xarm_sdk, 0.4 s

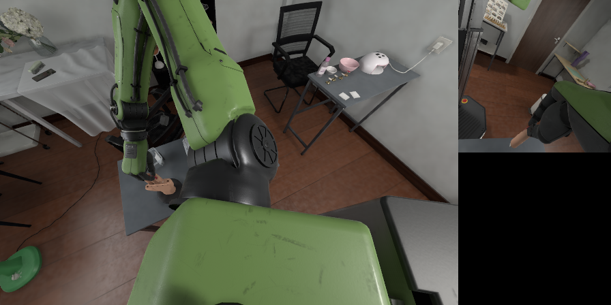R 342 -211 1023, -1 10 -99, -6 99 10, 0, tips 15 42 124, 18 54 125, 7 45 63, -10 43 56. Base. Head -82 60. Camera 59 -66 1506, 7 -49 -87, -99 -14 0
arm.set_servo_cartesian([341.8, -211.4, 1023.2, 174.1, -0.4, -176.3])
arm.set_gripper_position(0)
arm.move_thumb(14.8, 41.6, 124.1)
arm.move_index(17.7, 53.6, 125.1)
arm.move_middle(6.6, 45.0, 63.1)
arm.move_ring(-10.0, 43.4, 55.8)
base.move(0.0, 0.0, 0.0)
head.move(-81.8, 60.5)

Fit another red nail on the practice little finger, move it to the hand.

arm.set_servo_cartesian([342.2, -211.8, 1017.9, 173.8, -0.4, -176.4])
arm.move_thumb(18.2, 57.7, 117.9)
arm.move_index(19.3, 38.4, 118.6)
arm.move_middle(6.6, 45.1, 63.1)
arm.move_ring(-10.0, 43.5, 55.8)
base.move(0.1, 0.0, 0.0)
head.move(-81.6, 60.5)
